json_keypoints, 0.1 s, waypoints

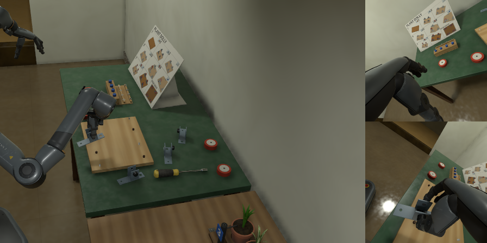R 490 -333 943, -12 1 -99, 40 91 -4, 21, tips 17 20 123, 26 69 124, 6 45 63, -14 43 56. L 469 186 1071, 0 0 -100, -100 0 0, 96, tips 17 13 122, 29 -106 123, 6 -107 125, -18 -107 121. Base. Camera -202 -1571 2022, 56 59 -58, 76 -64 9
{"right": {"points": [504.4, -334.0, 1062.5, 481.6, -351.8, 944.3, 498.0, -314.4, 942.6], "thumb": [16.6, 19.7, 123.3], "index": [25.5, 69.0, 124.2], "middle": [5.6, 45.3, 63.1], "ring": [-13.5, 42.5, 56.4]}, "left": {"points": [469.1, 186.2, 1190.7, 411.1, 186.3, 1070.7, 527.1, 186.4, 1070.7], "thumb": [17.0, 12.7, 121.9], "index": [29.1, -106.0, 123.5], "middle": [5.6, -106.9, 124.6], "ring": [-18.0, -107.0, 121.0]}, "base": [0.0, 0.0, 0.000]}

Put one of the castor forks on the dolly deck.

{"right": {"points": [522.9, -282.2, 1062.5, 502.0, -299.0, 944.8, 504.7, -273.2, 943.5], "thumb": [25.7, 64.3, 105.0], "index": [22.6, 29.8, 104.3], "middle": [5.6, 45.0, 63.7], "ring": [-13.4, 42.1, 56.8]}, "left": {"points": [469.0, 186.7, 1190.7, 410.9, 186.7, 1070.7, 526.9, 186.7, 1070.7]}, "base": [-0.4, 0.0, 0.000]}
